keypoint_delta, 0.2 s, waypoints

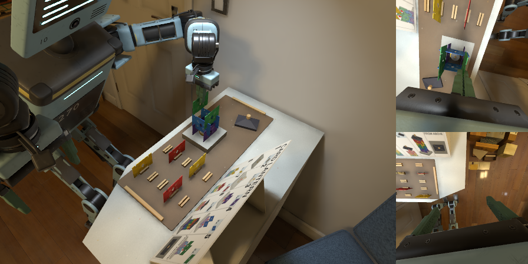R -273 415 264, 0 100 0, -43 0 -90, 110. L 25 569 719, 0 100 0, -77 0 64, 1. Base. Camera 757, 2 72 69, 100 -3 0

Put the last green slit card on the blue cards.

R500500500 L500501499503500498496500504
